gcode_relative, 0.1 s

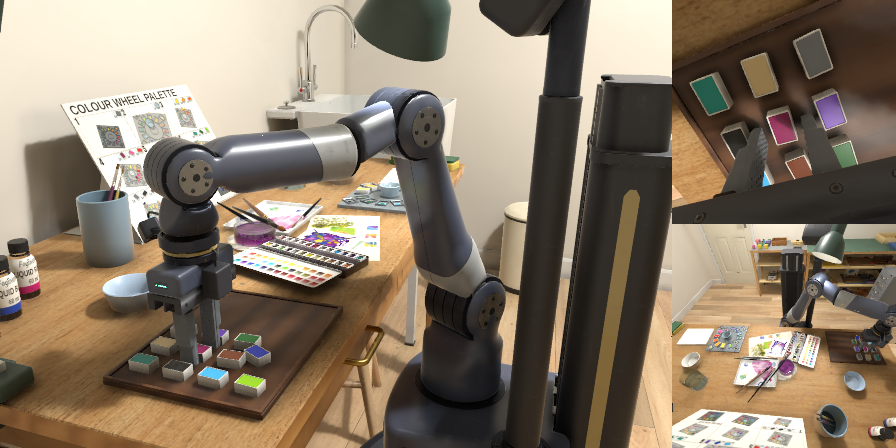R 328 420 25, -1 -1 -100, -6 -100 1, 35. Base. Camera -57 970 402, 33 -89 -32, -94 -35 -1

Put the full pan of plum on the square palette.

G91 G1 X0.4 Y-0.5 Z-0.1
